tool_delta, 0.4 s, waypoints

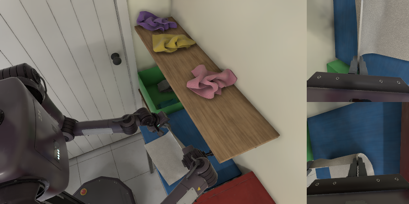R 137 894 342, 10 93 36, 38 30 -87, 3. L 36 911 537, 55 80 24, -74 60 -32, 3. Base. Camera 1800, -4 79 61, 100 5 0

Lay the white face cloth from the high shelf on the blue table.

R454506482512500498497 L500542465506496496497 B500500500
